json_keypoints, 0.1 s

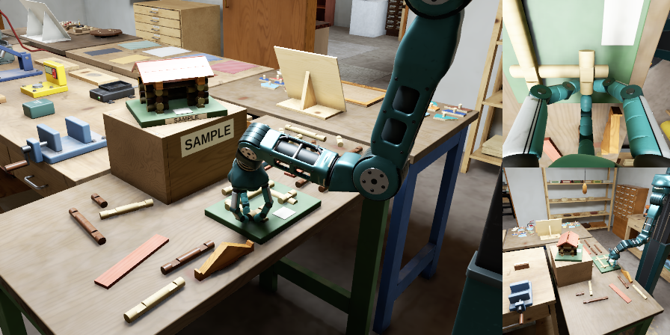R 448 -4 38, 0 -3 -100, -81 59 -2, 18, tips 0 -18 152, 17 10 152, -12 7 150. Base. Camera -136 782 648, 53 -72 -44, -80 -60 1
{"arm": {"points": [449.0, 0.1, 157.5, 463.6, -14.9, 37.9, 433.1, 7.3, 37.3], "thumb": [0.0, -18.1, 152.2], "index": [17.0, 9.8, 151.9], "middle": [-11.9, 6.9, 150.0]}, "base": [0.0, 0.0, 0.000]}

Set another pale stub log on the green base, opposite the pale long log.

{"arm": {"points": [449.4, 1.0, 155.5, 458.0, -9.6, 35.7, 439.5, 3.8, 35.4], "thumb": [0.0, -14.3, 150.0], "index": [12.1, 7.5, 149.7], "middle": [-12.9, 6.9, 150.0]}}
